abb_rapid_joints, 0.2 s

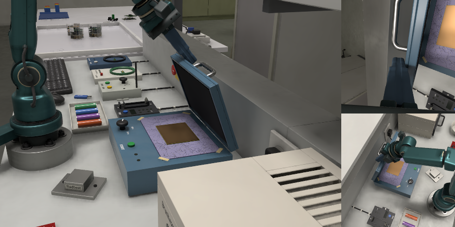R joints -47 0 108 -2 35 -87, 277 230 967, 44 44 -78, -55 -55 -62, 0. Camera 636 -537 1181, -44 81 -39, 88 47 0
MoveAbsJ [-47.0,-0.4,107.6,-2.3,34.5,-86.6], vmax, fine, tool0;
g_MoveTo 0.0;

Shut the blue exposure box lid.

MoveAbsJ [-47.1,-4.8,114.5,-1.4,41.1,-87.0], vmax, fine, tool0;
g_MoveTo 0.3;
